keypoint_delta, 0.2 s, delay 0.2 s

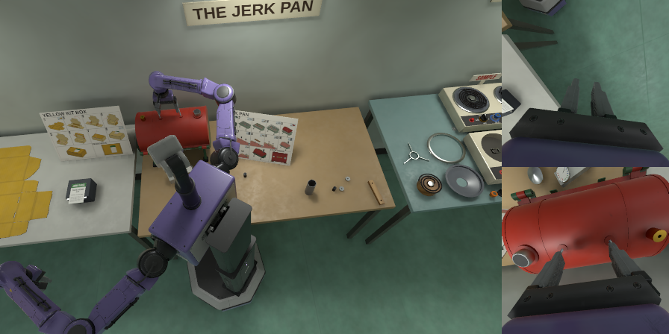R -436 1254 1035, 0 100 -3, -99 0 -12, 83. L -822 1278 178, 0 100 0, -45 0 -89, 25. Base. Camera 1591, 0 88 48, 100 0 0

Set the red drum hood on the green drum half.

R501497497490500500510500502 L501500498499500501499499501 B500500500
